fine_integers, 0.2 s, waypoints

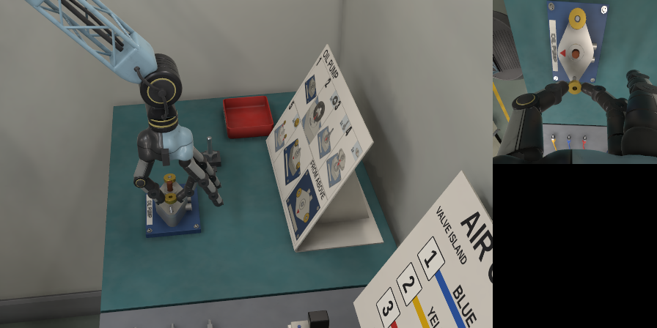R 692 -59 95, -1 0 -100, 99 -16 -1, 21, tips 0 -23 175, 30 99 175, 0 21 177, -30 99 175. Camera 537 -1343 1091, 20 79 -58, 96 -27 -3
69220,-5867,9527,-23889,-20286,106,2086,0,-2327,17509,3034,9948,17487,0,2089,17735,-3034,9948,17487

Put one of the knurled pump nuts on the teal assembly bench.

68829,-7805,9915,-23830,-20242,80,622,0,-1256,17150,3034,9921,17502,0,330,17059,-3034,9921,17503
